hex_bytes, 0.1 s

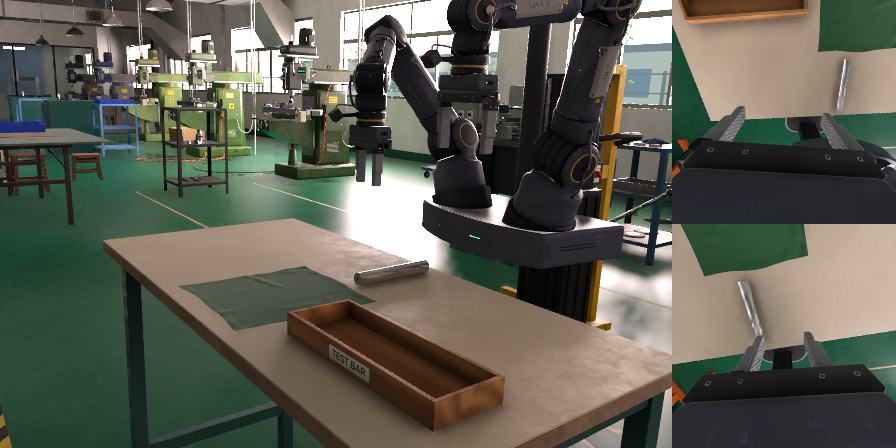R 79 196 1366, 0 100 0, -49 0 87, 56. L 231 89 1078, 0 100 0, -45 0 90, 110. Base. Camera 410, 0 22 98, 100 -2 0

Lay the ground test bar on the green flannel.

7E575C8E480080C7D17DB8017FB802800800800000800800800
